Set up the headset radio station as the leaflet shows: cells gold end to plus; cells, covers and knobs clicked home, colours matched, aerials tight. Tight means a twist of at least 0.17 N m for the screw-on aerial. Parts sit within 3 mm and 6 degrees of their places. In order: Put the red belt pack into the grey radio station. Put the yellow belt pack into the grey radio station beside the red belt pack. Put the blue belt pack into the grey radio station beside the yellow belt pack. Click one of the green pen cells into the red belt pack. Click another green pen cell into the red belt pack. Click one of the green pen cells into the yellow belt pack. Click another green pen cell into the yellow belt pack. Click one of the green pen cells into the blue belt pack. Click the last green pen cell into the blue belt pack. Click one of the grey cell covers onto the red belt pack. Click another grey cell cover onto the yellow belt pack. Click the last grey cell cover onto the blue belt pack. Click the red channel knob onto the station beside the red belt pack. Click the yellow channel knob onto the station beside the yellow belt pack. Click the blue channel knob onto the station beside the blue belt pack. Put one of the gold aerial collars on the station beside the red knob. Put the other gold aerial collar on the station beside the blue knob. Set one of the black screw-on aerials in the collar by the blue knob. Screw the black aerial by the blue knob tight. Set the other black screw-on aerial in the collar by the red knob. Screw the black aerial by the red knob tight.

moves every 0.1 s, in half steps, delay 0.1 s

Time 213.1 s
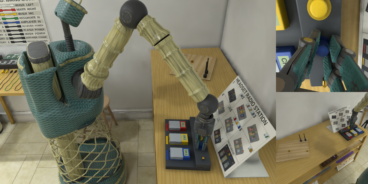C535 R565708438499600498590500456018e493569490

R499500502500500500512
hold
hold
hold
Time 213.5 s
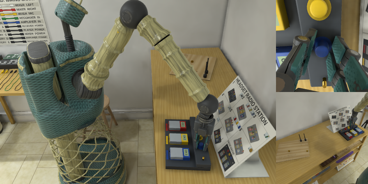C535 R565709438499600498590500456030e493569490

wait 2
R500498500
hold
R497498501
R497498501
hold
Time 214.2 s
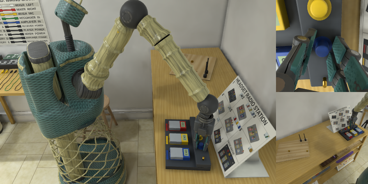C535 R565708438499600498590500456030e492569491

hold
R499484502
R500468504
R499452513
R498444527500498500500
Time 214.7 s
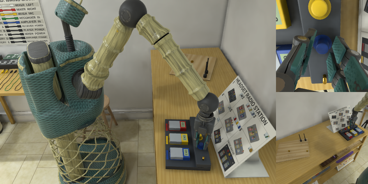C535 R565704439499600498590500456030e490567493

R497444554500496500500e468470544
R495452580500494500500e465470556
R495464605500490500500e468472564
R495476617500488500500e470476564
